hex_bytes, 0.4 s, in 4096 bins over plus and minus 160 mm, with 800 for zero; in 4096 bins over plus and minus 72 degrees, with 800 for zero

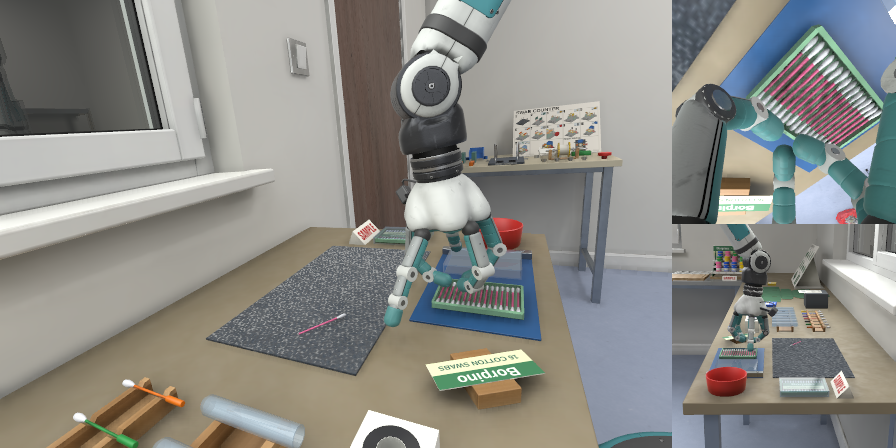R 140 212 422, 13 99 -1, 80 -12 -59, 13, tips 0 -14 133, 111 -35 131, 9 12 133, -8 12 133, -112 -36 129. Base. Camera 246, -3 25 97, 99 11 0

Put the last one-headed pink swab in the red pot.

4463F575585F7969D0EAC800800800800800800800800800800800800800800800800800800
